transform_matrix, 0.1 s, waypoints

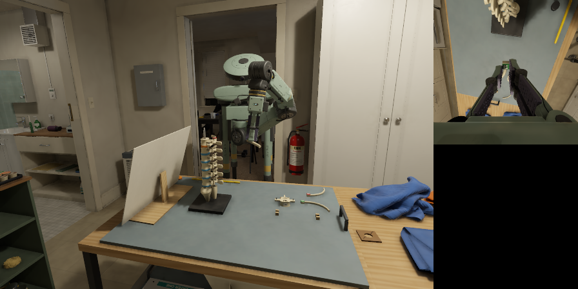R 756 128 1150, 15 -12 -98, -98 -13 -13, 12. Base. Camera 1683 259 1355, -93 -27 -24, -27 96 -4
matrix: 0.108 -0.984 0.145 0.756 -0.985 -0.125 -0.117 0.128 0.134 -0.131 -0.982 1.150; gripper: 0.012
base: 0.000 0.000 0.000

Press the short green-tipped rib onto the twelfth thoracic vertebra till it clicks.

matrix: -0.274 -0.939 0.205 0.763 -0.960 0.254 -0.119 0.112 0.059 -0.230 -0.971 1.178; gripper: 0.000
